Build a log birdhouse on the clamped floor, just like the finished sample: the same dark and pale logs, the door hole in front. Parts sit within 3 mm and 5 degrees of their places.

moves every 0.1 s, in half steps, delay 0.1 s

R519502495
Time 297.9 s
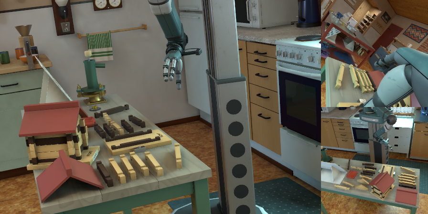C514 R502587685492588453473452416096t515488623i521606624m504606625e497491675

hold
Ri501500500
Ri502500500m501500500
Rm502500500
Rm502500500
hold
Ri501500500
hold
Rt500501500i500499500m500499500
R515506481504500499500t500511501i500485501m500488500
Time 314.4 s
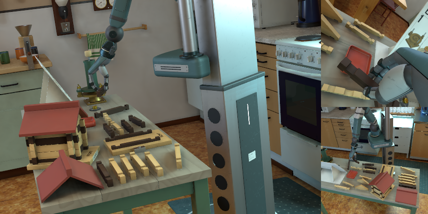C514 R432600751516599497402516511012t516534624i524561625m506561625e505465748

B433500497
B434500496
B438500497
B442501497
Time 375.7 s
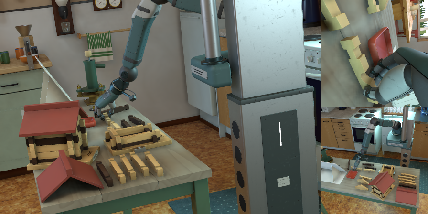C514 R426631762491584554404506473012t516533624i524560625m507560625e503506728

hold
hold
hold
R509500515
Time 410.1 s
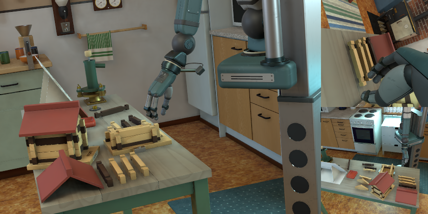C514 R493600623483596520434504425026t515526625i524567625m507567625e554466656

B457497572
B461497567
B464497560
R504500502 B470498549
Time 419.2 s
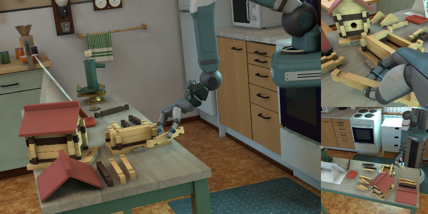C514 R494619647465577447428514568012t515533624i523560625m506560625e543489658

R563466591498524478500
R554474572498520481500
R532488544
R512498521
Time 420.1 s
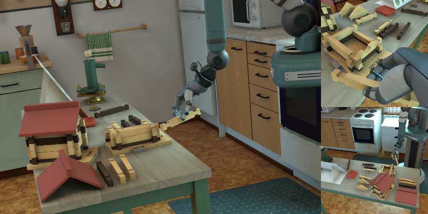C514 R504613661468581450440523577012t515533624i523560625m507560625e552479666

R502500506500500500500 B502500509
B505500519
B508500530
R505500506 B511500539
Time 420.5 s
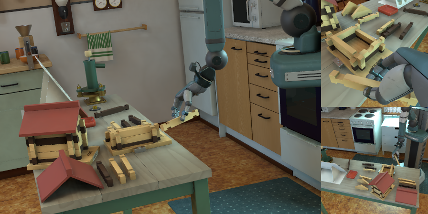C514 R503613657470581450438524575012t514534624i524560626m507561626e550479663

B513501548
R509498518 B515501556
B516501564
B518501570
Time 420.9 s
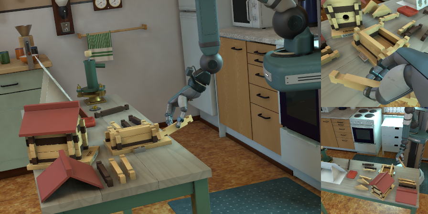C514 R498613637478581446428523565012t514534624i524560626m507561626e545478652

B520502575
B521502578
B522502580
B522502581
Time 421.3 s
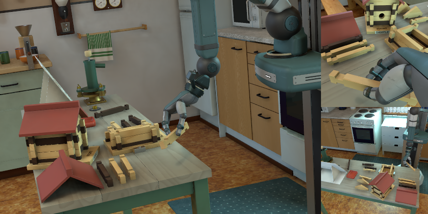C514 R498614611490581442415523547012t514534624i524560626m507561626e539478635

R499498518498498501500 B522502582
B522502581
B522502579
B521502575
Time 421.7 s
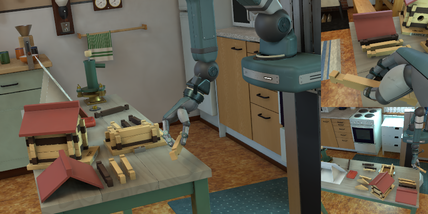C514 R502614585505581441406523524012t514534624i524560626m507561626e538478616

B519502569
R503500498t502510497m499494497 B517502564
B515502557
B514501550
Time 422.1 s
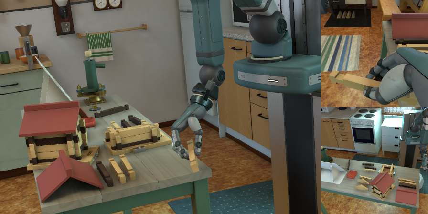C514 R511613563517581443403523505012t515534624i524560626m507560625e540478601

B511501541
B509501532
B505501523
R502502503 B502501512
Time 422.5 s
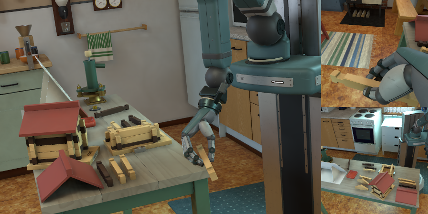C514 R517613551523581446403523493012t515533624i524560626m506560625e542478594

R502502503500502500500
Ri499495498m500496498
R502500499500500500500
R503500500
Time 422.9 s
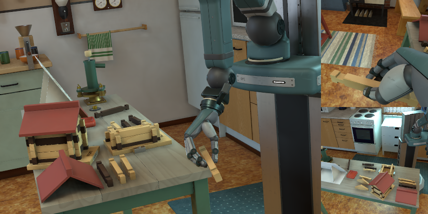C514 R518613551524580446403524493012t515534624i524560625m506560625e542478594

hold
hold
hold
R478498514500508500500 B500500500
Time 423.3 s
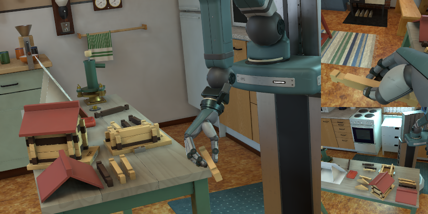C514 R518613551524581446403524493012t515534624i524560625m507560625e542478593

R449494529498518501500
R424492549497526502500
R408494564497532502500
R401496577498536501500
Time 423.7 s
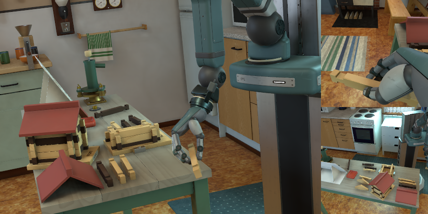C514 R503612559514580441403523509012t515534624i524560625m507560625e536477600

R401496587498536501500
R404494598497536502500
R408494607497536502500
R415496612498534504500
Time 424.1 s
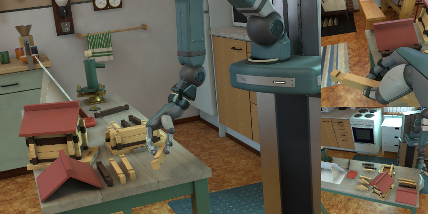C514 R483610576497578438408523533012t515534624i524560625m507560625e529477611

R421496620498534504500
R429496624497534502500
R435494629497534502500
R445496634500534503500
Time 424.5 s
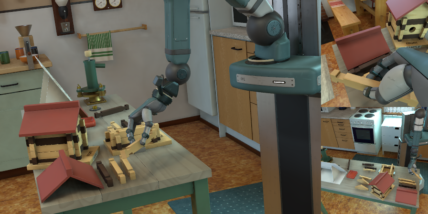C514 R468609599481577439419522554012t515534624i524560625m507560625e523478623

R451496639500534503500
R459496643498534504500
R468494644498532504500
R479496648500532503500
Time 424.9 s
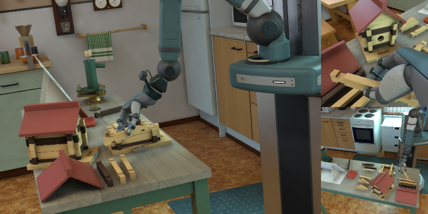C514 R458608624465576445434522572012t515534624i524560625m507560625e521478636

R485496651500532503500
R493496650498532504500
R501496651498532504500
R511496651500532503500
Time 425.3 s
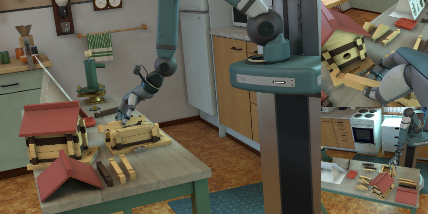C514 R455607652452575454452521585012t515534624i524560625m507560625e522479649

R517500649501530504500
R524510638501528504500
R529522625500524503500
R526532592500516503500
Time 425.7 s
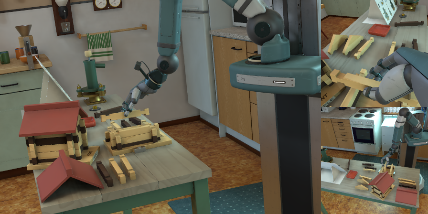C514 R457608676442574465470520593012t515534624i524560625m507560625e523481661

R520536558500510503500
R514526535
hold
hold
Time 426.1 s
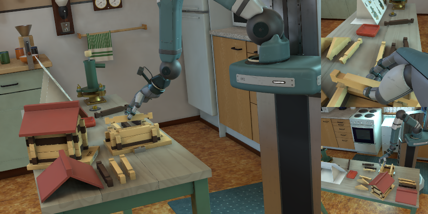C514 R458613682440573468474520594012t515534624i524560625m507560625e520485665

R511500517
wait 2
R511502517
R512502519
R515502519500500500500
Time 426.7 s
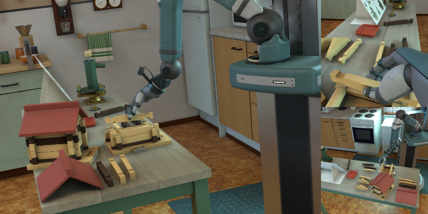C514 R459613682440573468474520595012t515534624i524560625m507560625e521485665

R515502519
hold
R511500517
hold
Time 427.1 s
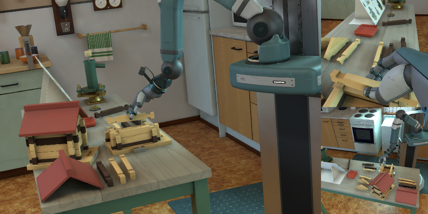C514 R460613683440573469475519595012t515534624i524560625m507560625e521485666

hold
R504502515500498500500
R500504513500496500500
R499504511501494502500
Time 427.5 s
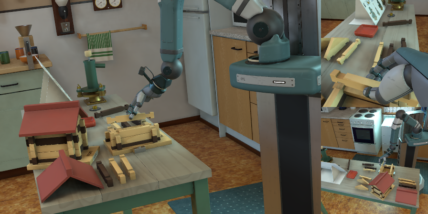C514 R459613683440574469474519595012t515534624i524560625m507560625e520486666

R499504508501494502500
R499504508501496502500
R500504510501496502500
R501506512
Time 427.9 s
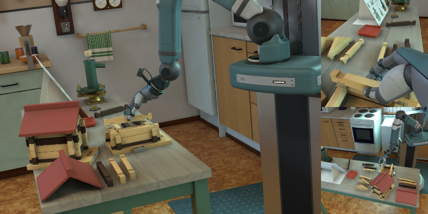C514 R457614682441574468471517594012t515534624i524560625m507560625e519487665

R505508514
R508510514
R509512515
R508514517
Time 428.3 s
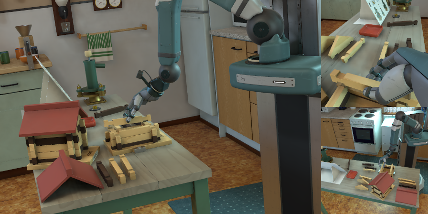C514 R457616681441574468471517594012t515534624i524560625m507560625e518488665

R507514515
R507514515
R508512514
hold
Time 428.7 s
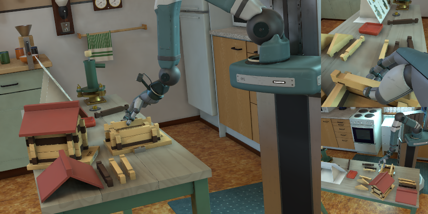C514 R457619681441574468471517594012t515534624i524560625m507560625e516491666

R509504515
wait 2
Rt501507498i499496499m500497500
R507502515t500502500i500499500m500499500
Rt500499500i500501500m500501500
R507496515t500497500i500503500m500503500
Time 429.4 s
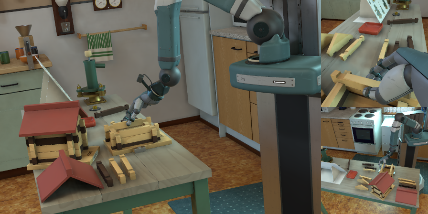C514 R457619682441574468471517594013t516532625i524560625m507560625e516491666

R506474518502496499500t500496500i500506500m500505500
R504452522508492497500t500494500i500506500m500506500
R496452534520478490500t500496500m500504500
R484466545535464483500
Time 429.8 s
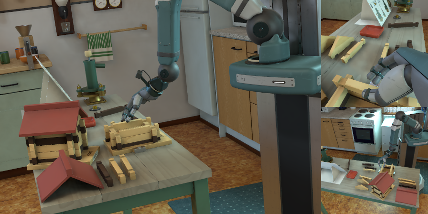C514 R456612683443576469467513593024t515527625i524566625m507566625e521484665

R478484553543454477500
R477496558548450473500
R477506561550448474500
R479514562550446474500
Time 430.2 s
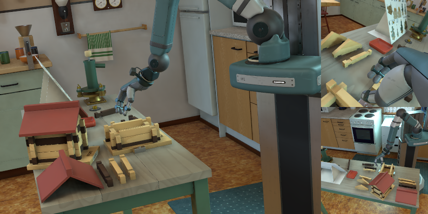C514 R451610692467593482438493578026t515526624i524567625m507567625e522484666

R479516562548446473500
R482518562548446473500
R485518562548446473500
R488518563546446472500
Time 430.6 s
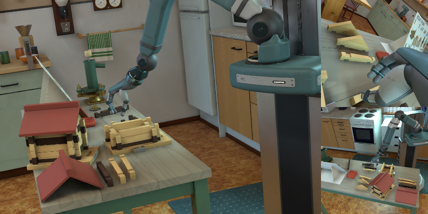C514 R445613702489599509411486544026t515526624i524567625m507567625e519490669

R488518563546446472500
R488520563548446473500
R492522562545446473500
R495522559540450474500
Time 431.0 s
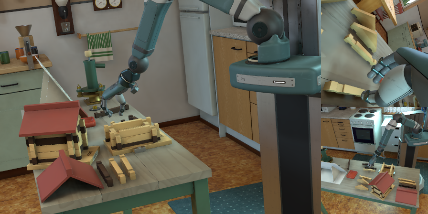C514 R441617714500591541400498504026t515526624i524567625m507567625e516496673

R499518551534458479500
R502516542525470486500
R505510529512484493500
hold
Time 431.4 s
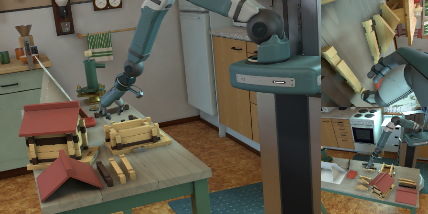C514 R439620722499580560403515479026t515526624i524567625m507567625e514501675

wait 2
R510502513
hold
R511502514
R511502514
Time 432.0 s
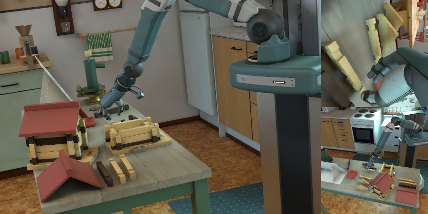C514 R439620722499580561404515478026t515526624i524567625m507567625e514501675

hold
hold
R507524512
R505546514t500506500i500495500m500495500
R505552514
